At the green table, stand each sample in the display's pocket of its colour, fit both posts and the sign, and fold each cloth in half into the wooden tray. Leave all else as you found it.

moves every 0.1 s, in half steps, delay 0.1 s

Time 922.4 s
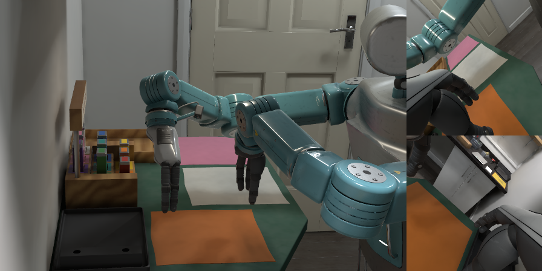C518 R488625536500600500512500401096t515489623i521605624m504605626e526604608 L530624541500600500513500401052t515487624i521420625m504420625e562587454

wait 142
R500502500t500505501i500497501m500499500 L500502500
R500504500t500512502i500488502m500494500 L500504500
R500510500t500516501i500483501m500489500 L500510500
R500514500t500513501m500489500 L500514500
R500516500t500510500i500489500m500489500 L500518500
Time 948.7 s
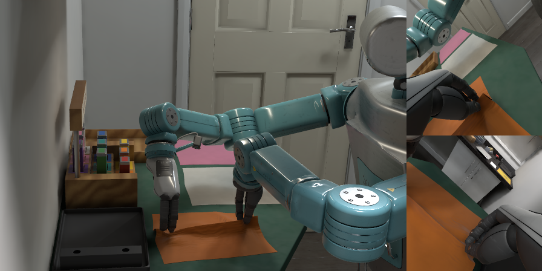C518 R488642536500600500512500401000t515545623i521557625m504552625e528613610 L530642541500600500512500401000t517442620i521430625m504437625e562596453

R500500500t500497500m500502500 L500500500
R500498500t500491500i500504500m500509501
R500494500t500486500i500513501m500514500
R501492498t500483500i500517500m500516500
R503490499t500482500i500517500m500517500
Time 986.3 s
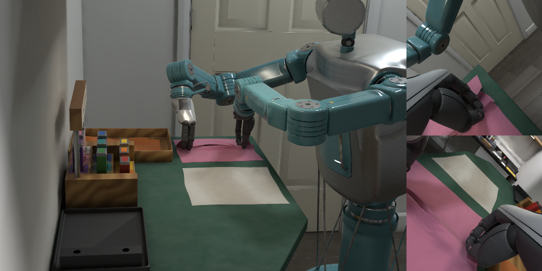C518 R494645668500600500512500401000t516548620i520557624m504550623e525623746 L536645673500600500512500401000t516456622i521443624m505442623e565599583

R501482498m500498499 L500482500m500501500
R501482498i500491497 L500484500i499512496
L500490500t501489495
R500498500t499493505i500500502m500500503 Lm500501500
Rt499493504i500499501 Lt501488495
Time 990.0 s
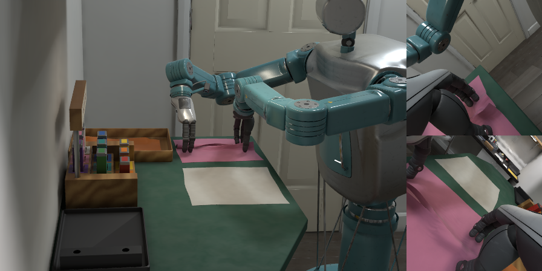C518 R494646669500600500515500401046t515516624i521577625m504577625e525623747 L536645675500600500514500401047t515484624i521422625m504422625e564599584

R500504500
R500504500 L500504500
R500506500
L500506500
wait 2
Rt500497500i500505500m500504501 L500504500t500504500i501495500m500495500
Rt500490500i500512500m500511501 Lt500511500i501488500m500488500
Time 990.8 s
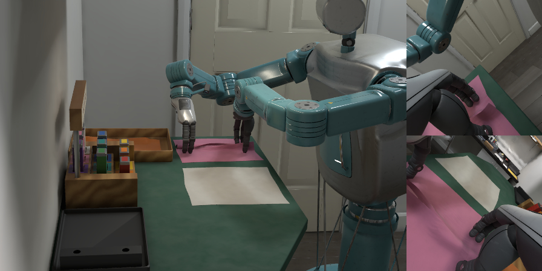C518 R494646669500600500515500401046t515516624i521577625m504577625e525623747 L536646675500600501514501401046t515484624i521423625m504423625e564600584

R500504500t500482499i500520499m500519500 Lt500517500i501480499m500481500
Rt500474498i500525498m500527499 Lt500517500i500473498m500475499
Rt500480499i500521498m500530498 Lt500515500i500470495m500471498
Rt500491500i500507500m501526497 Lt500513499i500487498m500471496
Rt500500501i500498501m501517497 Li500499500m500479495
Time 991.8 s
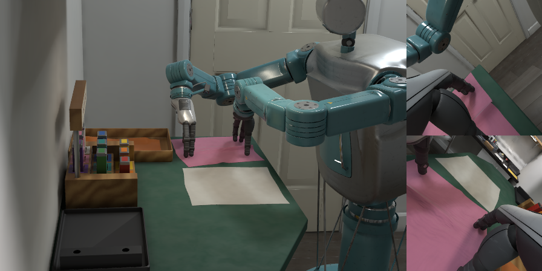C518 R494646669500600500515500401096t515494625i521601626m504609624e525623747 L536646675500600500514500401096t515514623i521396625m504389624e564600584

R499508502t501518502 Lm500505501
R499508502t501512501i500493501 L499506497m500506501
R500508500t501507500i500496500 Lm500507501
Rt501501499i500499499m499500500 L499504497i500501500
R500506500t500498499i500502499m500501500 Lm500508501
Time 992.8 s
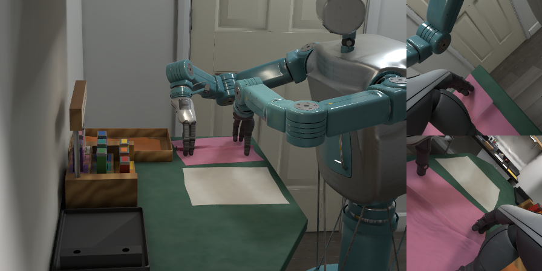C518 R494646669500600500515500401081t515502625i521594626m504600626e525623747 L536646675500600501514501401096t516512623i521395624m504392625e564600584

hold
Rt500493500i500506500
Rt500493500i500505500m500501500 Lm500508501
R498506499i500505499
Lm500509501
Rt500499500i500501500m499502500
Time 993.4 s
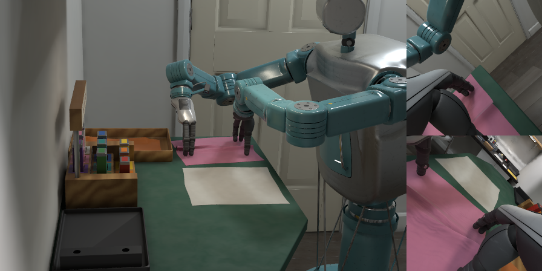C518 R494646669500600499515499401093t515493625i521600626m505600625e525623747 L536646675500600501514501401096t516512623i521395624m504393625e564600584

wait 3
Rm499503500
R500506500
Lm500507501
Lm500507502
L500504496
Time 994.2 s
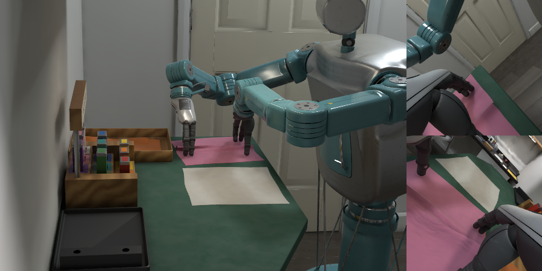C518 R494646669500600499515499401094t515492624i521601626m504601625e525623747 L536646675500600501514501401096t516512623i521395624m504394626e564600584

Rm499503500
hold
Rm499504500 Lm500507501
hold
Lm500506501
hold
hold
R498504499
Rm500504500
hold
R499506497 Lm499506500
hold
Rm499504500
hold
R500504500 L499506497m500504501
hold
hold
R499506497 L499504497
Lm500503501
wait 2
L501506498
hold
L499504497m501503501
Lm501502501
hold
Rm500504499
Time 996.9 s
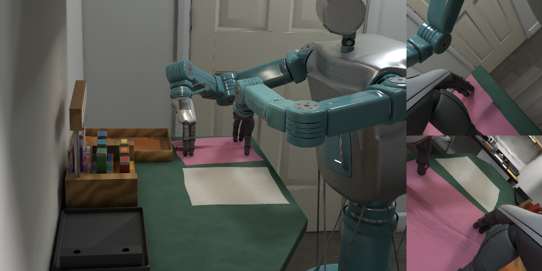C518 R494646669500600499515499401095t515492624i521601626m504602625e525623747 L536646675500600501514501401096t516512623i521395624m504394625e564600584

hold
hold
R500504500 Lm500502501
Rm500503500
R500506500m500502501
hold
Rm500501501
hold
Rm500501500
R500506500 Lm500501500
Rm500501500
Rt500501500m500500501
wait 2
Rm500499500 Lm499501500
Rt500499500
hold
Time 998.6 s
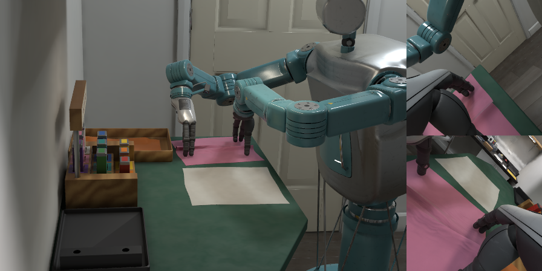C518 R494646668500600499515499401094t515493624i521601626m504602625e525623747 L536646675500600501514501401096t516512623i521395624m504394625e564600584

hold
hold
Rm500499500
Lm500501501
hold
hold
hold
Rm500498501 L500504500
hold
hold
hold
Rm501498501
hold
hold
R499506502
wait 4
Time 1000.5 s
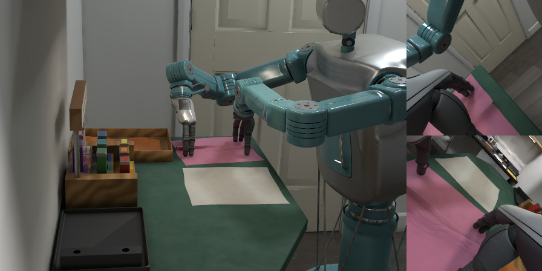C518 R494646668500600499515499401095t515492624i521601626m504602625e525623747 L536646675500600501514501401096t516512623i521395624m504394625e564600584

hold
hold
Rm500497500
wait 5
Rm500497501
hold
Rt500501500
hold
hold
Lm501500500
Rt500499500
hold
hold
hold
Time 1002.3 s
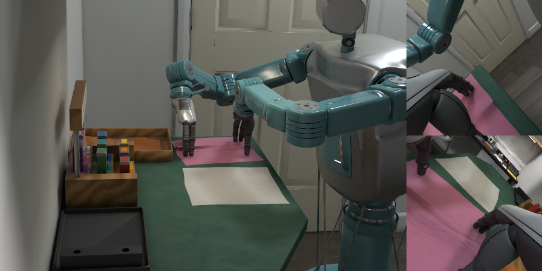C518 R494646668500600499515499401095t515492624i521601626m504602625e525623747 L536646675500600501514501401096t516512623i521395624m504394625e564600584

hold
hold
Lm500501500
hold
Rt500501500
hold
hold
hold
Lm500500501
hold
hold
hold
Rt500499500
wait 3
Lm499500500
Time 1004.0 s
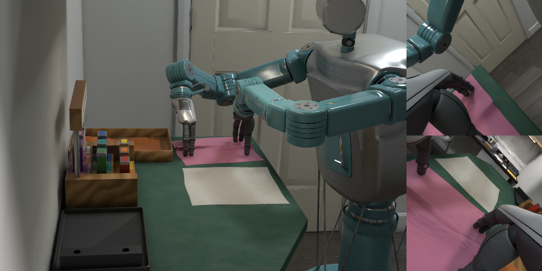C518 R494646668500600499515499401095t515492624i521601626m504601626e525623747 L536646675500600501514501401096t516512623i521395624m504394625e564600584

Rm500496501
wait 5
Rm500497500
R498506504501500498500 L500504500500500500500m500501501
R498506504496500498500 L500502500502500501500
R498504504496500498500 L499502497504500500500
R498504504496500498500t500501500m500499500 L499502497504500500500
R498506504m500502500 L499504497
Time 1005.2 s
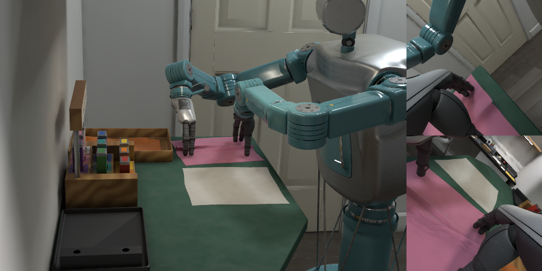C518 R494646669500600497515497401093t515492624i521601626m504599625e526624747 L536646675500600504514504401096t516512623i521395624m504394626e565601583

R499508506 L500506496m500499499
R499508508m500502500 L501506494
R498508510t500499500 L500506489
R497508512m500501500 L501506487
R498510514t500496499 L501504487t500503499
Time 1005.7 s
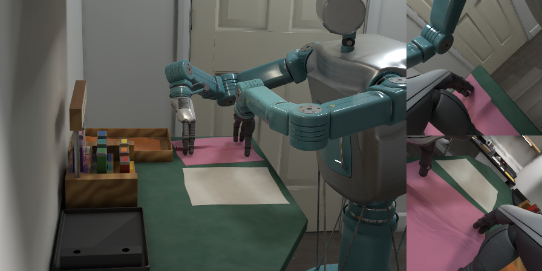C518 R494646670500600496515496401090t515496625i521601626m504601625e526624748 L536646673499600504514504401096t515509623i521395624m504393625e566601582

R497510516t500493499 L501506487
R497510516t500491498 L500506485t500505498
R497510516t501489498 L500506485t500505498
R496508515t501490497 L502506486t500504498
R496508515 L503506488t501502499
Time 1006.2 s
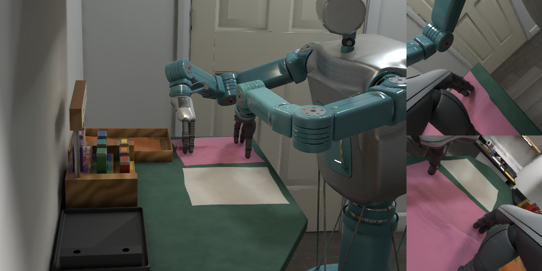C518 R494646673500600496515496401091t514496625i521601626m504601625e526624751 L536646670499600504514504401096t515510622i521395624m504393625e567601580

R496506514t501491498 L500506489t501500500
R498506510 L500506489t502499500
R499506506t501496499 Lt502499501
R498504504t501498500 L501508494
R498504504t501499500
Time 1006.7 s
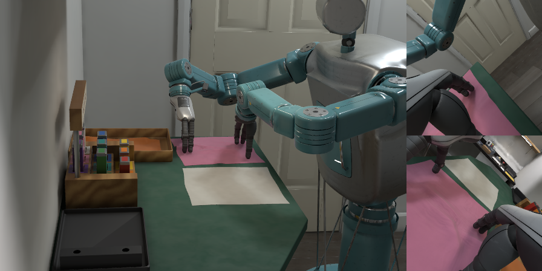C518 R494646675501600496515496401096t515488623i521601626m504601625e527624752 L537646669499600503514503401096t515506623i521395624m504393625e568601578

Rt501500500
Rt501500500 Lt502503499
Rt501501501
hold
Rt501502501 Lt503503500
hold
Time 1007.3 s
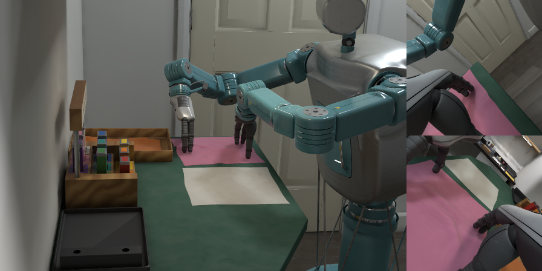C518 R493646675501600496515496401096t515490624i521601626m504601625e527624753 L537646668499600503514503401096t515505623i521395624m504393625e569601578

Rt501502501
hold
Rt501503501
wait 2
Rt501503501
hold
Rt501504501
Lt503503499
hold
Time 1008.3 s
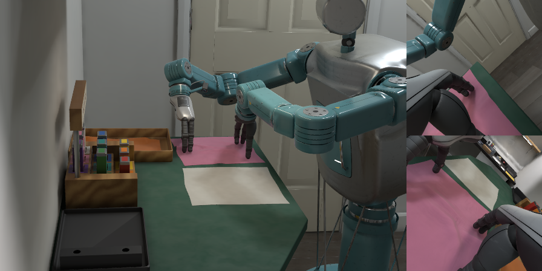C518 R493646676501600497515497401096t515491624i521601626m504601625e527624753 L537646668499600503514503401096t516505624i521395624m504393625e568601578

Rt501505501 Lt504502500
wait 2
Rt501505501
Rt501506501
hold
Lt504503499
Rt501506502
hold
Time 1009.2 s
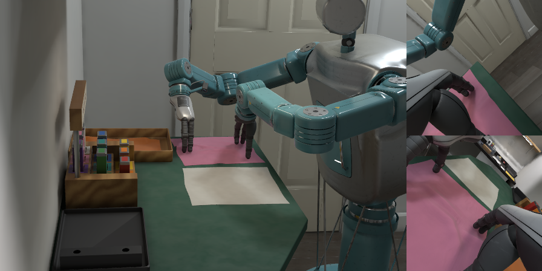C518 R493646676501600497515497401095t515491624i521601626m504601625e527624753 L537646668499600503514503401096t516505624i521395624m504393625e568601578

Lt504502500
hold
hold
Rt501506502
hold
hold
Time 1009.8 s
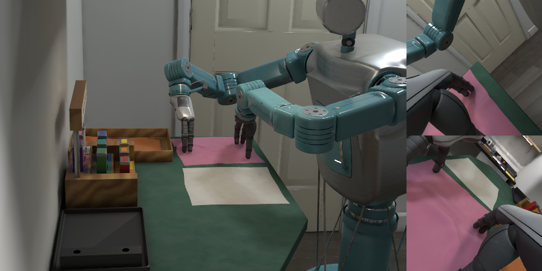C518 R493646676501600497515497401094t515492624i521601626m504601625e527624753 L537646668499600503514503401096t516505624i521395624m504393625e568601578

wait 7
Rt500505501
hold
hold
hold
hold
hold
hold
Rt501506501
hold
hold
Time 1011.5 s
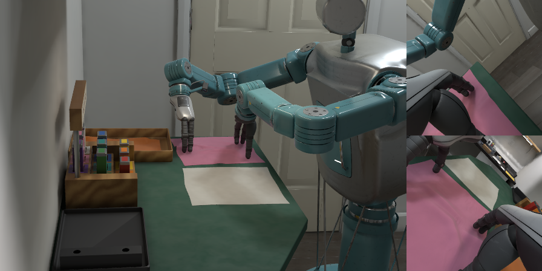C518 R493646676501600497515497401095t515492624i521601626m504601625e527624753 L537646668499600503514503401096t516505624i521395624m504393625e568601578

hold
hold
hold
hold
Rt500507502
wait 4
Lt503502499
Rt500506501i500497500m500497500 Lt500492502i500509501m500504500
R501500498t500510500i500491500m500491500 L501504498t499487501i500514501m500510500
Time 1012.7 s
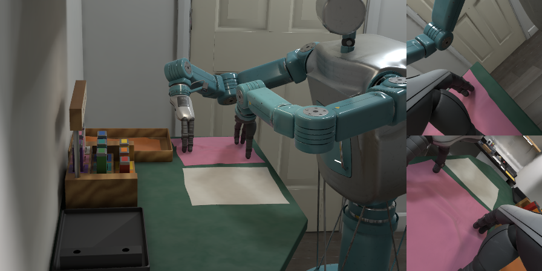C518 R493646676501600497515497401094t515492624i521601626m504601625e527624753 L537646668499600503514503401096t516505623i521395624m504393625e568601578

R501494498t500512500i500489500m500488500 L501498498t499484501i500515501m500513500
R499488497t500512500i500490499m500488500 L500492500t500491500i500513500m500512500
R499486497t500511500i500490500m500488500 L501488503t500505500i500513500m500512500
R502482496t500512500i500489500m500488500 L501486503502498501500i500512500m500512500
R503482493t500512500i500489500m500489500 L500486504i500512500m500512500
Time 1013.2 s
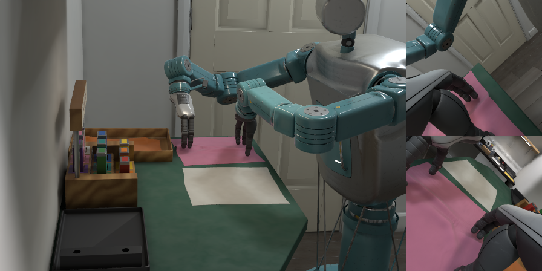C518 R493644675501600496515496401062t515508625i521585626m504584626e526623752 L537644668499600504514504401068t515498625i521418625m504412625e569601578

R502484490500498500500i500496500m500495500 L499488506500498500500i500507500m500512500
R501486487t500502500i500496500m500497500 L499492508i500505500m500512500
R502486486502498501500t500498500i500499500 L498494510500496500500t500498500i500501500m500499500
R503488484502496501500t500504499i500494499m500497499 L498496510498496499500t500491501i500504500m500499500
R503492484t500502500i500499500m500499500 L500498511498496499500t500498500i500502500m500503500
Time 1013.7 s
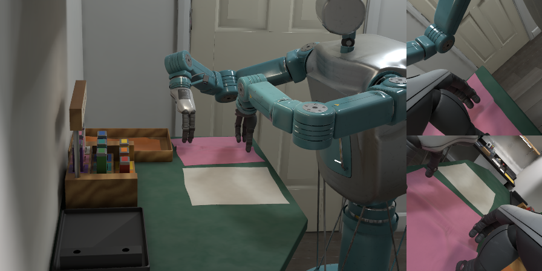C518 R494639672501600497516497401046t515516625i521576626m504576626e525621750 L537642670499600504517504402060t515501625i521427625m504424625e568599579

R503494484500496500500t501507499i500496499m500498499 L500500511t500494500m500505500
R504494485t500500501i500502500m500501500 L500500511500496500500t500491499m500505500
R504496486502498501500t500499500 L498500510
R501496487502498501500 L500502511498498499500t500489500
R501498487 L501504509498498499500t500487500
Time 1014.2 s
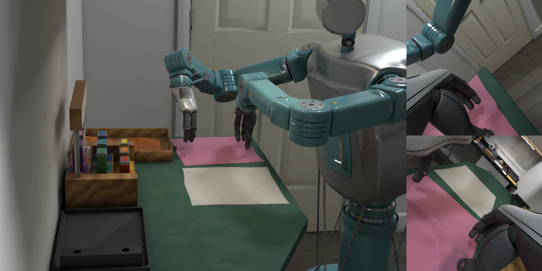C518 R495638668500600498519498402041t515519625i521575625m504575625e524620746 L536641673500600503520503402045t515489624i521430625m504429625e566598581

R502498490500498500500 L499504506t500494500i500503500m500502500
R501498494500498500500 L498506504500498500500t500499500i499500500m500501500
R500498496 L498510504t500497500i500499500
R502500496 L499512502t500494499i500502499m500501499
L500512500t500499500i500499500m500499500
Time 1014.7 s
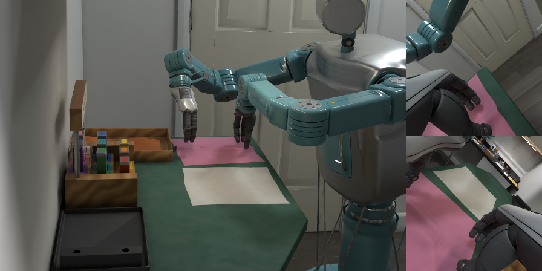C518 R495637666500600498520498402042t515518624i521576625m504576625e523619743 L536643675500600502521502402035t515481624i521430625m504430625e565599583

L500512500t500499500i500500501m500499500
L500510500t501493499i500503500m500501500
L500506500t500499500i501500500m500499500
Lt500499500i500499499
L500502500i500497500
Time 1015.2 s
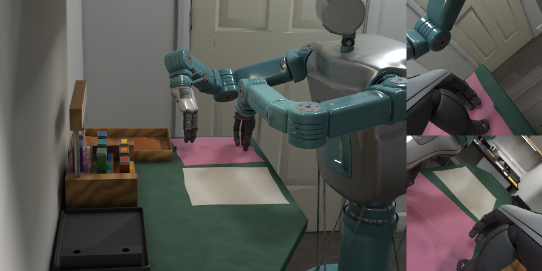C518 R495637666500600498520498402042t515518624i521576625m504576625e523619743 L536645675500600502521502402029t515475624i521432625m504430625e565600583

hold
hold
hold
L500502504497500501500
L499504506
L500506504
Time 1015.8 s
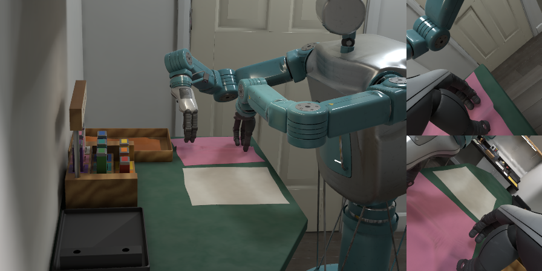C518 R495637666500600498520498402042t515518624i521576625m504576625e523619743 L536646675500600501521501402033t515477624i521429625m504429625e565600583

L499508502
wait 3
Lt500498500
L500506500t500497500
hold
hold
Lt500495500i500503500m500503500
Lt500494500i500504500m500504500
Lt500499500i500504500m500504500
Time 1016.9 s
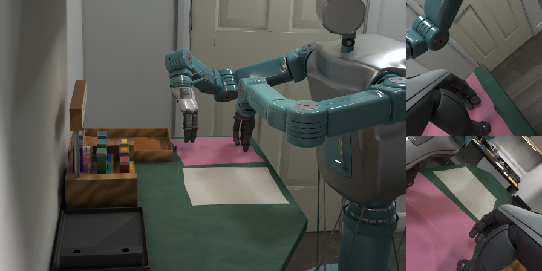C518 R495637666500600498520498402042t515518624i521576625m504576625e523619743 L536646675500600500521500402032t515478625i521431625m504431625e564600584

Li500504500m500504500
Li500504500m500504500
Li500504500m500504500
Li500504500m500505500
Li500505500m500505500
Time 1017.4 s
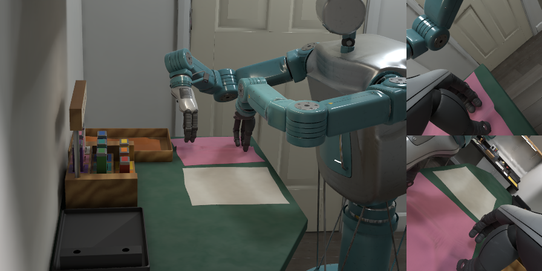C518 R495637666500600498520498402042t515518624i521576625m504576625e523619743 L536646675499600500521500402026t515478625i521436625m504437625e564600584

Li500505500m500505500
Li500506500m500505500
Li500502499m500505500
Li500501499m500505500
Lm500505500
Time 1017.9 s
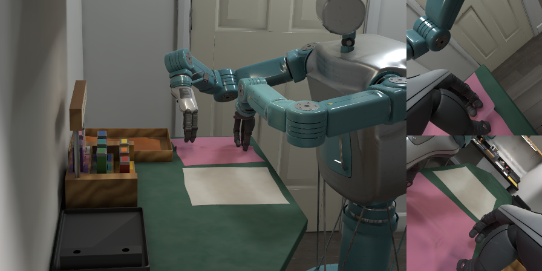C518 R495637666500600498520498402042t515518624i521576625m504576625e523619743 L536646676499600501521501402021t515478625i521439626m504445625e564600584

L503508499m500505500
Lm500505500
Lm500505500
Lt500492499i500504499m500501499
Lt501484497i499509498m501503498
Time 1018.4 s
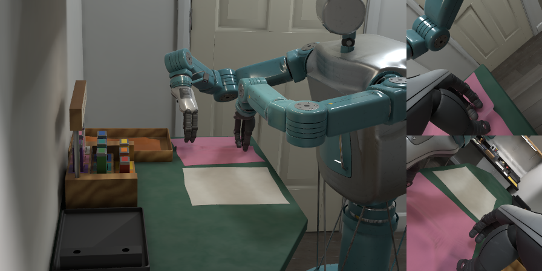C518 R495637666500600498520498402042t515518624i521576625m504576625e523619743 L536646676499600501521501402017t515477624i521440625m504451626e564600584

Lt502476494i499513496m501505497
Lt502478494m501505497
Li500507498m500506498
Lt502487496
Lt502486496i500506498m500506498
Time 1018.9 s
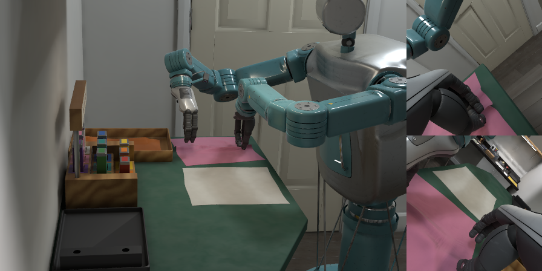C518 R495637666500600498520498402042t515518624i521576625m504576625e523619743 L536646675499600501521501402000t515465622i521449623m504454624e564600584

Lt502485495i499507497
Lt502485495i499508497
Lm501506497
L502508501
Lt502485495
hold
L504506502
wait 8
Lt502487496i500507497m500504498
Lt501499499i500495500m499491501
Lt500517502i500479502m499471503
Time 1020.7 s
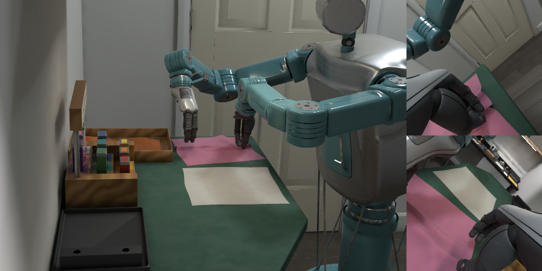C518 R495637666500600498520498402042t515518624i521576625m504576625e523619743 L536646675499600501521501402000t515463623i521450624m504454625e564600584

Lt500528502i500468502m500466502
Lt499527502i500473501m501467500
Lt500518500i500476499m501475498
Li500483499m501482498
Lt500505500i500487499m500494500
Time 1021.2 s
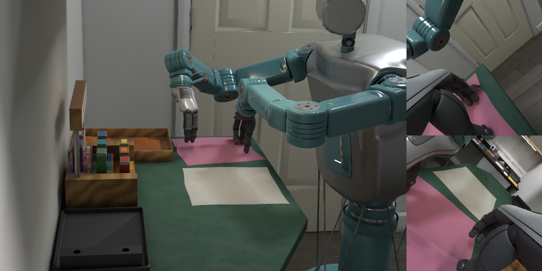C518 R495637666500600498520498402042t515518624i521576625m504576625e523619743 L536646675499600501521501402055t515488624i521419625m504417625e564600584

Lt500504500i501500500m500503501
Li500506501m499506501
Lt500497500i500504501m500500501
L499506497t501491500i500504501m500499501
Lt501487499i500506500m500501500
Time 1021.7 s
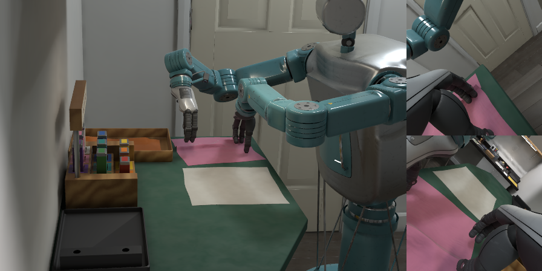C518 R495637666500600498520498402042t515518624i521576625m504576625e523619743 L536646676499600501521501402061t515490624i521413625m504414625e564600584

L501508498m500501500
Lm500502500
Lt500496500m500502500
L501506498t500499500i500502500
hold
Lt500501500
